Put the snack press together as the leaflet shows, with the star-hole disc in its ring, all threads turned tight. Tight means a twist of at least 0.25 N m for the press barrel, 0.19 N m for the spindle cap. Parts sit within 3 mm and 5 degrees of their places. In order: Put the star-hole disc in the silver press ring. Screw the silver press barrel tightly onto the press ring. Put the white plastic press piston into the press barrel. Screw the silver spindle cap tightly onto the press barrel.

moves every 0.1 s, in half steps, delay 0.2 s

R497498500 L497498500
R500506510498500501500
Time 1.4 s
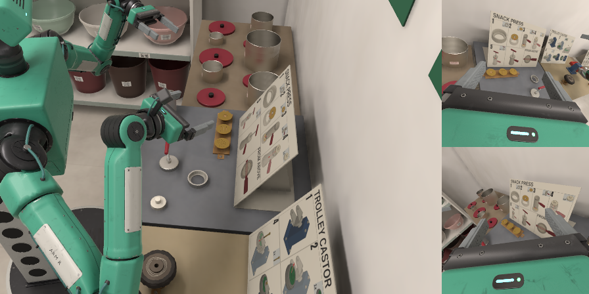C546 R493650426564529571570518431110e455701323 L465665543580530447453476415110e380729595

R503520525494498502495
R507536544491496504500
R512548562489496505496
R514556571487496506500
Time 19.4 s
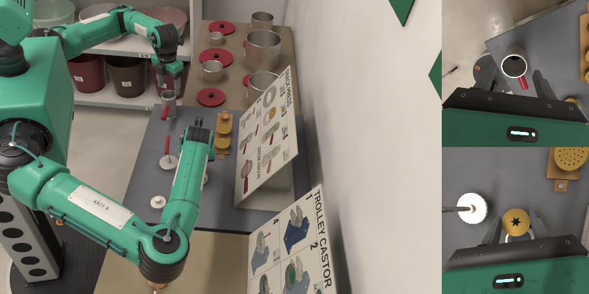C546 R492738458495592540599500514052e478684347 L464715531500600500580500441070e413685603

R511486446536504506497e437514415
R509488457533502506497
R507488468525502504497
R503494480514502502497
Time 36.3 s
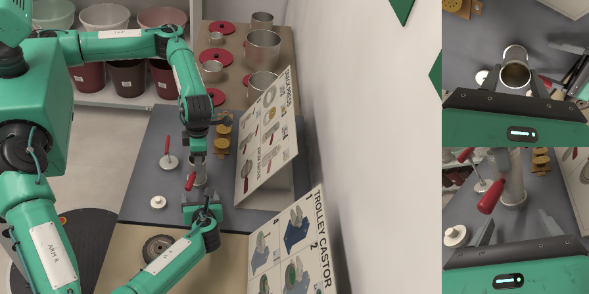C546 R497739428490540591599500511084e441699312 L494722448500600500503500400054e466669536

L497508502498602501500
L497508502498602501500
L498508504498602501500
L498508504498602501500
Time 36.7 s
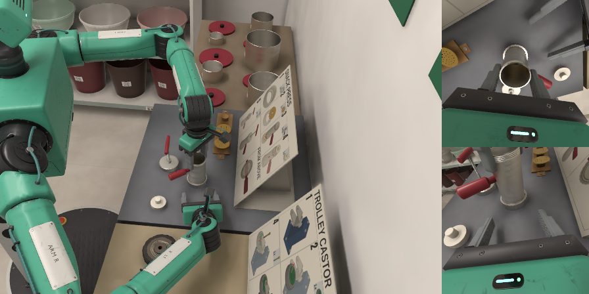C546 R497739428490540591599500511084e441699312 L494722448500600500432501427054e466669536

L500508503498602501500
L500508503500604503500
L498508501500604503500
L498508501500602500500
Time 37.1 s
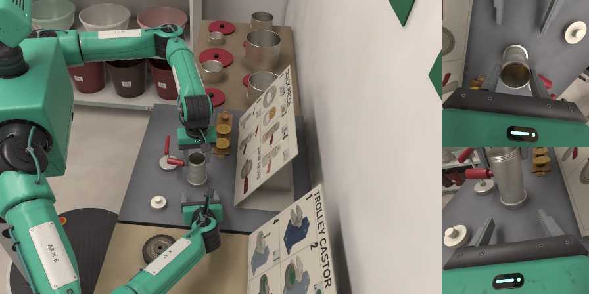C546 R497739428490540591599500511084e441699312 L494723448501600500400501495054e465669536

L498508501500602500500
L498508501498602501500
L498508501498602501500
L498508501500602500500
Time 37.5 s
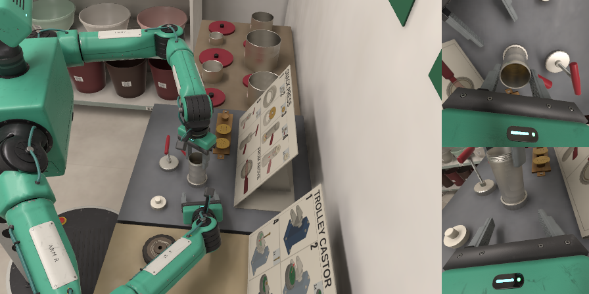C546 R497739428490540591599500511084e441699312 L494723448500600500425500566054e465669536

L498506501500604500500
L498506501500602500500
L497506500500602500500
L497506500500604500500
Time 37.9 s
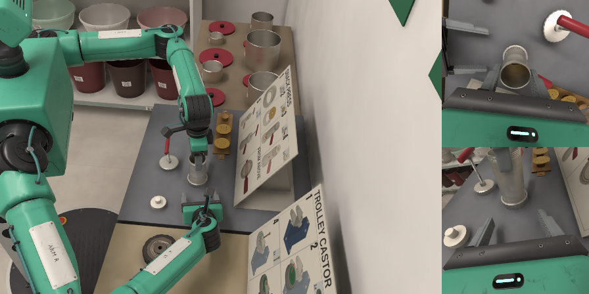C546 R497739428490540591599500511084e441699312 L494723448500600500492500600054e465669537

L497506500498602501500
L497506500498598501500
L496506501498576501500
L496506501498550501515
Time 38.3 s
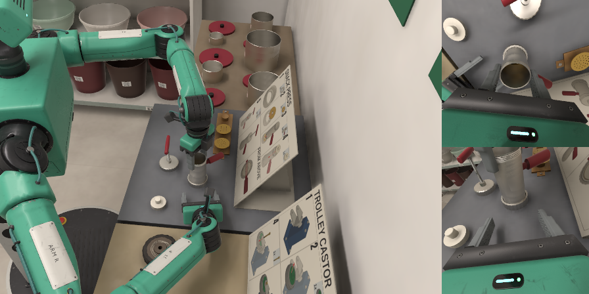C546 R497739428490540591599500511084e441699312 L494723448500600500564500577054e465669536

L496506501498524501500
L497502500500508500500
hold
hold
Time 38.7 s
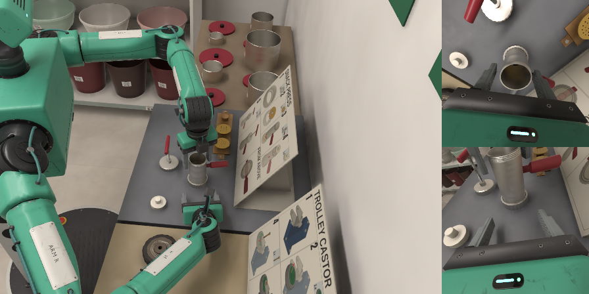C546 R497739428490540591599500511084e441699311 L494724448500600500589500546069e465670536

hold
L497494502498484501500
L497490502500464500500
L498492501500436500500
